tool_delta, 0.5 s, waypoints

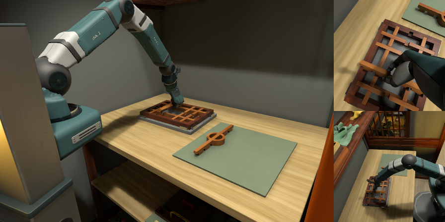R 28 387 1107, -21 71 67, 57 65 -51, 2, tips 16 35 123, 16 59 125, 7 45 63. Base. Camera 452, -1 36 93, 100 3 0

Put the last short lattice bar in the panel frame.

R499504503500500500498t502513496i502486495m500500500 B500500500
